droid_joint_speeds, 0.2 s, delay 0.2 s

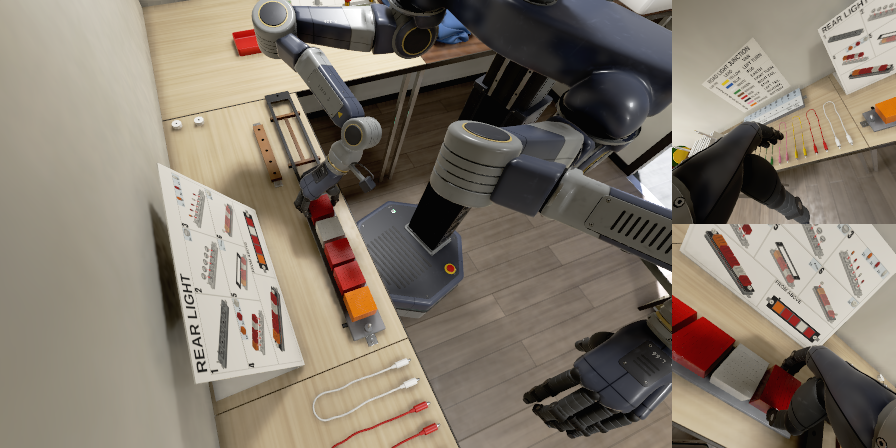R joints 29 88 -110 117 48 -84 112, 416 -99 58, -8 2 -100, 95 -29 -8, 52, tips 16 14 124, 24 81 125, 7 81 125, -10 43 56, -22 42 51. L joints -5 110 74 101 -75 -106 -93, 401 438 299, 0 0 -100, -100 0 0, 96, tips 15 12 123, 21 -106 124, 4 -106 125, -13 -107 122, -28 -104 102. Torso joints 541. Base. Camera 693 272 792, -33 -36 -87, -79 61 4

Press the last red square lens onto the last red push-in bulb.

[-0.12, -0.07, -0.18, 0.11, -0.37, -0.18, 0.31, 0.61, 0.000, 0.000, 0.000, 0.000, 0.000, 0.000, 0.000, 0.000, 0.000, 0.000, 0.000, 0.000, 0.000, 0.000, 0.000, 0.00, 0.00, 0.00, 0.00, 0.00, 0.00, 0.00, 0.00, 0.000, 0.000, 0.000, 0.000, 0.000, 0.000, 0.000, 0.000, 0.000, 0.000, 0.000, 0.000, 0.000, 0.000, 0.000, 0.000, 0.000, 0.000, 0.00]
